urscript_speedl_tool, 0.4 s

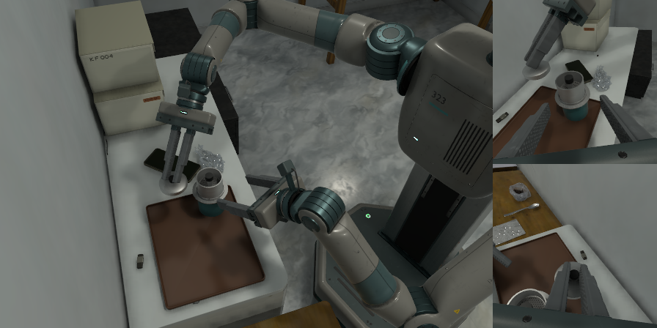R -172 740 606, -25 66 -71, -95 0 33, 17. L -17 770 584, -63 53 57, 67 0 74, 88. Camera 913, 0 75 66, 100 -1 0

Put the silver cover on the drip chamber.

speedl(in_tool([-0.037, -0.107, -0.096, -0.16, 0.00, 0.13]), a=5) # right
rq_move(242) # right
speedl(in_tool([0.000, 0.000, 0.000, 0.00, 0.00, 0.00]), a=5) # left
rq_move(79) # left
